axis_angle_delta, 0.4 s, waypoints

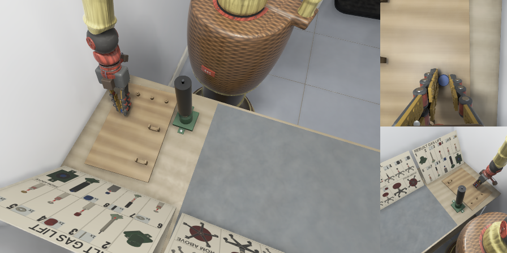R 491 -190 36, 24 10 -96, 38 -92 0, 21. Camera 653 258 752, -32 -25 -92, -59 81 -1

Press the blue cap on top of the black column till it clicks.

position: 0.1 0.0 0.5; rotation: -0.84 -0.52 0.16 0.1; gripper: 0.0
